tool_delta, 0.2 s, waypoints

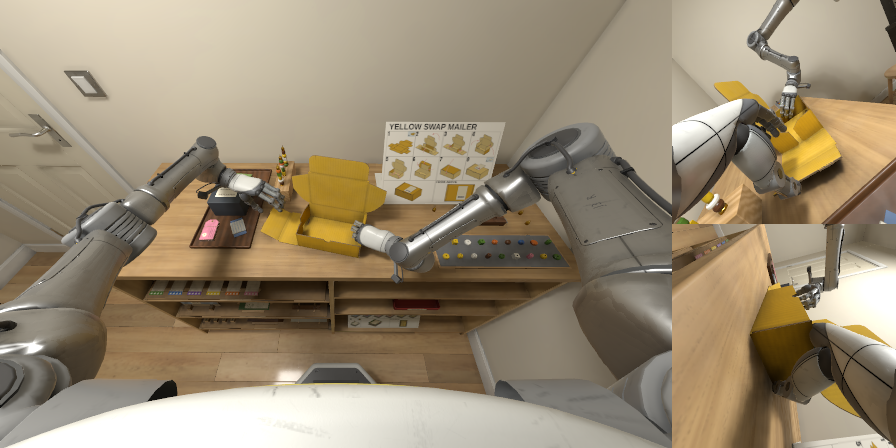R 94 646 458, -8 68 73, -92 -33 20, 11, tips 16 35 134, 24 61 134, 7 64 136, -11 70 132. L -233 586 522, 44 89 -10, -87 45 20, 80, tips 11 -4 134, 25 -100 136, 7 -100 135, -11 -100 131. Base. Head 0 52. Camera 666, 0 79 61, 100 0 0

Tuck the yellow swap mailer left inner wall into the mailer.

R506496507500494498499t500500500i500500500m500499499r500500500 L499504500502501501498t500500500i500501500m500501500r500500500 B500500500
